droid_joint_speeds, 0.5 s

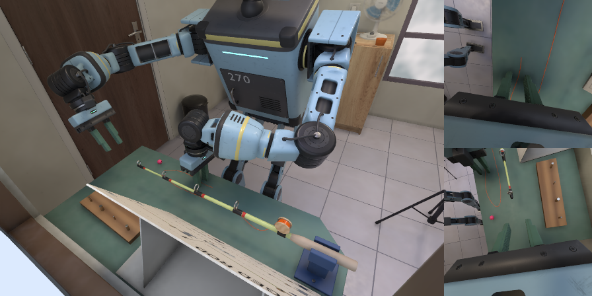R joints 107 45 -74 80 -75 83 -58, 584 -229 145, -2 47 -89, 100 3 -1, 32. L joints 91 14 -76 94 -116 98 161, 473 14 12, 2 0 -100, 100 -6 2, 26. Torso joints 398. Base. Camera 874 391 562, -64 -46 -61, -55 84 -5

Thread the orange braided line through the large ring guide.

[0.00, 0.00, 0.00, 0.00, 0.00, 0.00, 0.00, 0.71, 0.00, 0.00, 0.00, 0.00, 0.00, 0.00, 0.00, 1.00, 0.000, 0.000, 0.000, 0.000]
